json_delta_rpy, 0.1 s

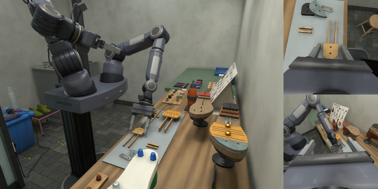R 317 -221 1203, 35 85 -41, 90 -42 -11, 110. L 393 -135 814, -1 -61 -79, -100 1 0, 66. Base. Camera 728 -788 1249, -41 85 -33, 90 43 -2

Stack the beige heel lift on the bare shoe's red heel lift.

{"left": {"grip": 0.24}}
